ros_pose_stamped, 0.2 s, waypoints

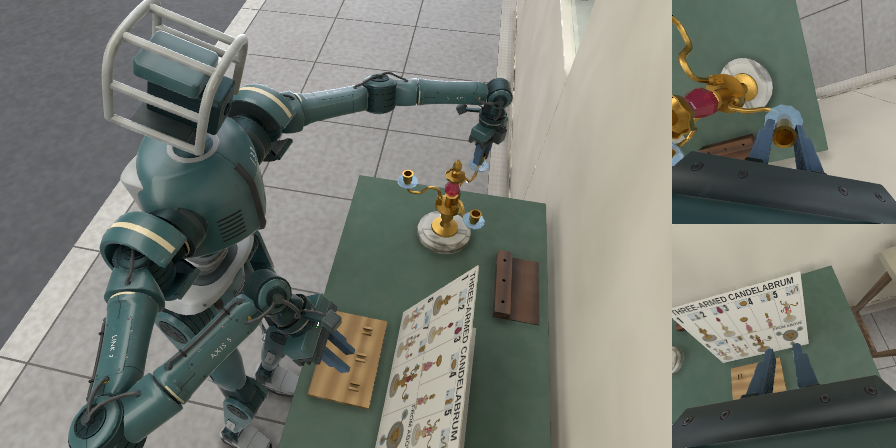R 441 -219 373, 59 9 -80, 14 -99 -2, 25. L 530 562 224, -2 -5 -100, 36 93 -5, 27. Base. Camera 615 -630 1254, -27 60 -76, 92 39 -2
right_pose: {position: {x: 0.4406, y: -0.2192, z: 0.3734}, orientation: {x: -0.947, y: -0.063, z: -0.313, w: 0.029}}
right_gripper: {position: 0.0248}
left_pose: {position: {x: 0.5296, y: 0.5623, z: 0.2236}, orientation: {x: -0.181, y: -0.983, z: 0.024, w: 0.005}}
left_gripper: {position: 0.0270}
base: {forward: 0.0000, left: 0.0000, turn_left: 0.000}

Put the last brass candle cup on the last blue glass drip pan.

right_pose: {position: {x: 0.4407, y: -0.2192, z: 0.3733}, orientation: {x: -0.947, y: -0.063, z: -0.313, w: 0.029}}
left_pose: {position: {x: 0.5296, y: 0.5623, z: 0.2196}, orientation: {x: -0.181, y: -0.983, z: 0.024, w: 0.005}}
left_gripper: {position: 0.0189}
base: {forward: 0.0001, left: 0.0000, turn_left: 0.000}
